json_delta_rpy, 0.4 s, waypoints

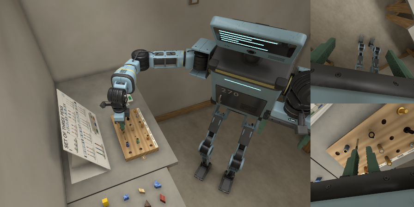R 530 -465 132, -1 0 -100, -85 -53 0, 18. L 484 193 412, 0 0 -100, 0 -100 0, 110. Base. Camera 1069 91 988, -61 -40 -68, -53 85 -2

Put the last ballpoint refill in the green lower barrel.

{"right": {"position": {"x": 10.6, "y": 10.1, "z": -7.8}, "rotation": {"roll": 0.1, "pitch": -0.3, "yaw": 0.0}}, "left": {"position": {"x": -0.3, "y": -0.2, "z": 0.2}}, "base": {"forward": 0.0, "left": -0.1, "turn_left": 0.0}}
